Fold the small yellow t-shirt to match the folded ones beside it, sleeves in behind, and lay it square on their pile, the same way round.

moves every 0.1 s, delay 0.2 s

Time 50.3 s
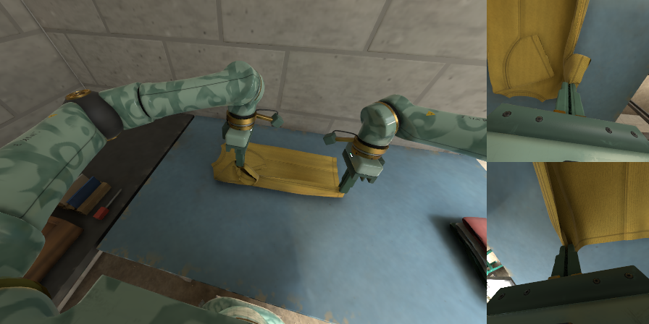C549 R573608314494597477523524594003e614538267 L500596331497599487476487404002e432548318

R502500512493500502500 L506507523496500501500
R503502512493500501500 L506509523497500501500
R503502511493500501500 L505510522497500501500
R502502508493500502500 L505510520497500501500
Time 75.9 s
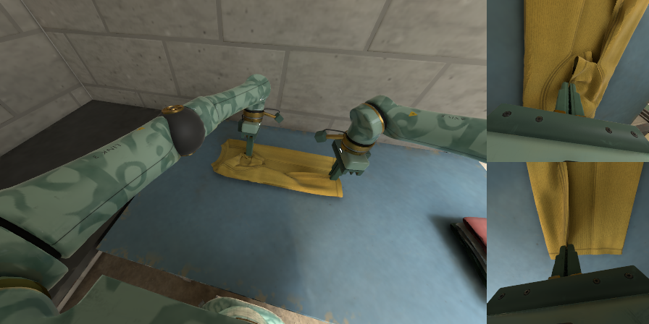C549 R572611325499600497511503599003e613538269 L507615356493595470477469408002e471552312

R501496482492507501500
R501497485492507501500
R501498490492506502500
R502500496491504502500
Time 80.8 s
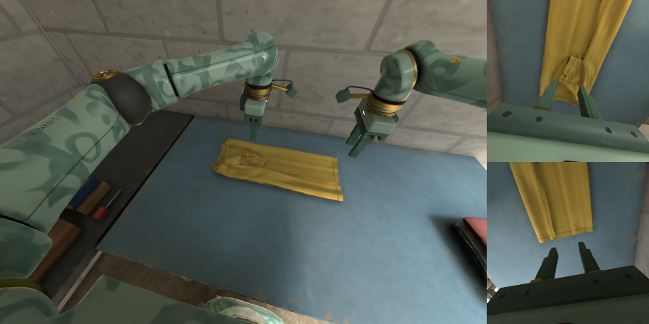C549 R580589336500600500524500597040e610526270 L511589353500600500476500403040e447540319

B497487513
B496479521
B495471528
B493463536
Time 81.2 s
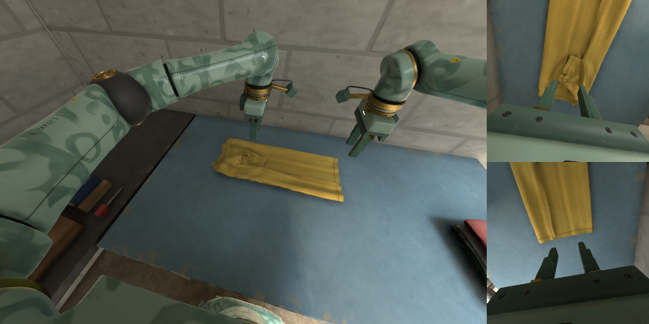C549 R580589336500600500524500597040e611526270 L511589353500600500476500403040e447540318

B492457542
B491452546
B491449550
B491447552
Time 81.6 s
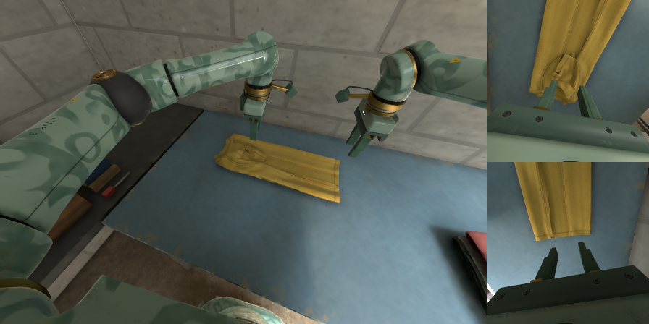C549 R580589336500600500524500597040e611526271 L511589353500600500476500403040e447540317

B491448551
B491450549
B492453545
B493459540
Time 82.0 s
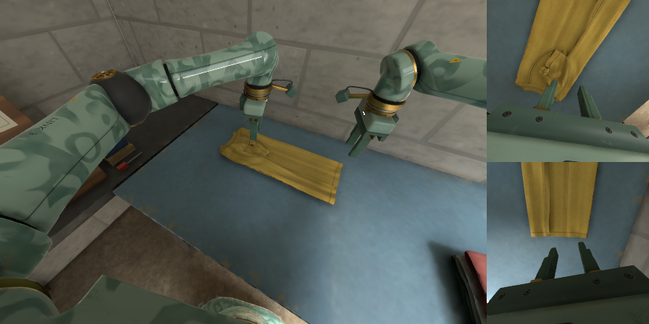C549 R580589336500600500524500597040e611526271 L511589353500600500476500403040e447540317

B493466533
B494473526
B496481518
B498490509
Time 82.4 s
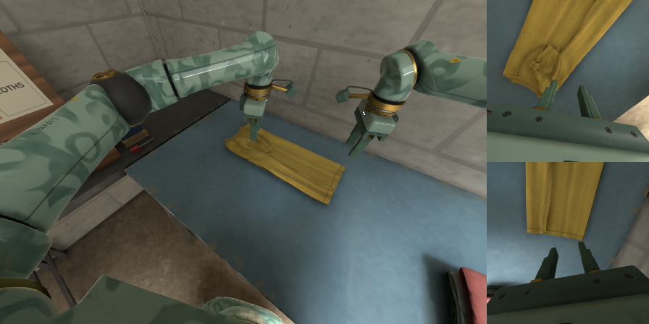C549 R580589336500600500524500597040e610526271 L511589353500600500476500403040e446540318

hold
hold
hold
hold
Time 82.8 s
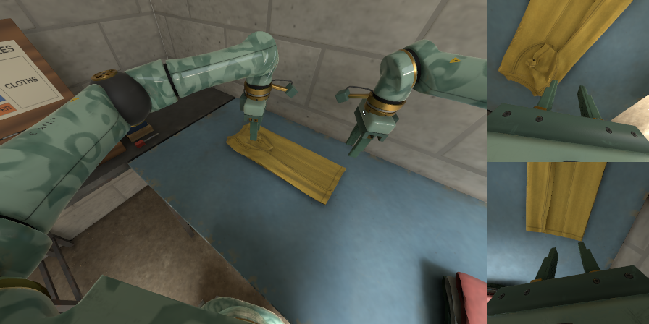C549 R580589336500600500524500597040e610526270 L511589353500600500476500403040e447540319

hold
hold
R500499500500501500500 L501499499
R501499500500505500500 L506499495500498500500
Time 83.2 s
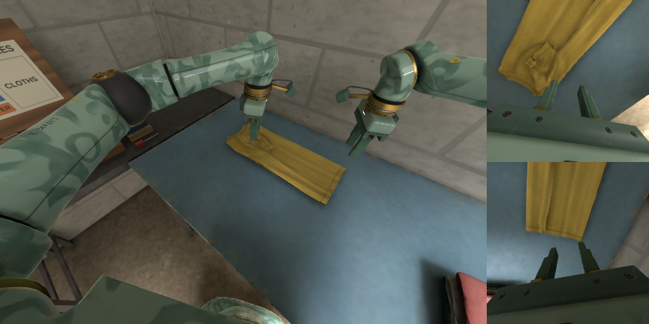C549 R580589336500600500524500597040e610526270 L511589353500600500476500403040e447540319

R502500500500509500500 L511500491501495500500
R503500501500510501500 L514500489501494499500
R503500501500511501500 L515500488500494499500
R503500501500512500500 L515500488500493500500
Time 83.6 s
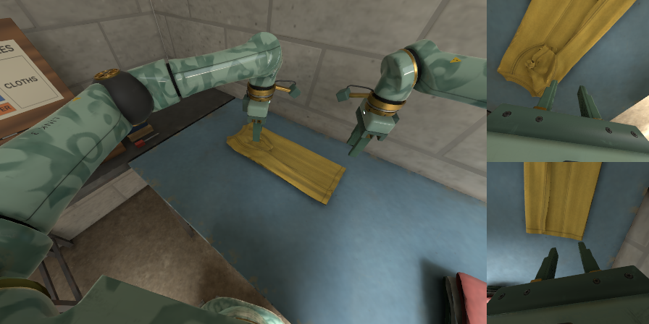C549 R581589336499600500534500594040e610527270 L515589350500600501482501402040e449539319

R503500501500513500500 L515500488501493500500
R502500501500513501500 L515500488501493499500
R502501501500513501500 L515500488501493499500
R502501501499514500500 L516501487501493499500
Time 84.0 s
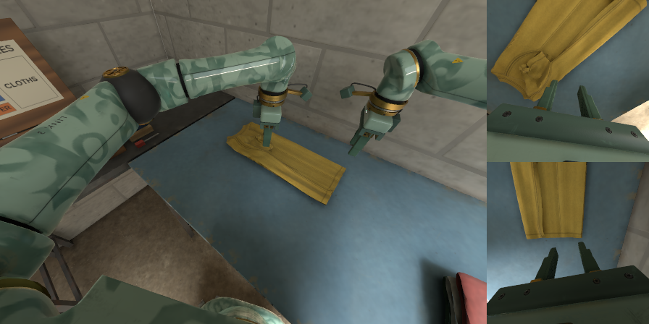C549 R582590337499600500550501587040e610528270 L521589345500600502491502400040e453538318

R503501502499514500500 L516502487501493499500
R503501502500514501500 L515502488500492500500
R502502501500515501500 L516501488500492500500
R503502501500516500500 L516502487501492499500
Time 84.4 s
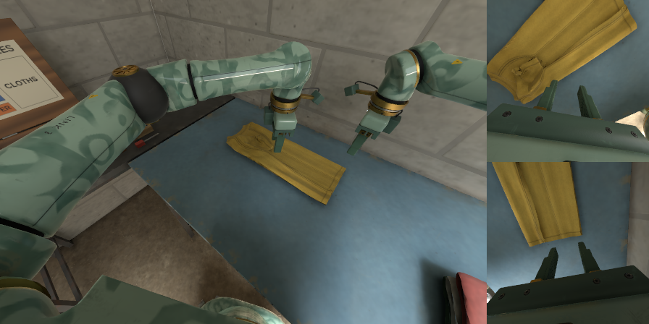C549 R583590338498600499567502574040e610529270 L528590340501600503502503400040e458537317

R502502501500516500500 L515503487501492499500
R502502501500515501500 L515503488501492499500
R502503502500516501500 L516503489501491499500
R502504501500516501500 L515503488501491499500
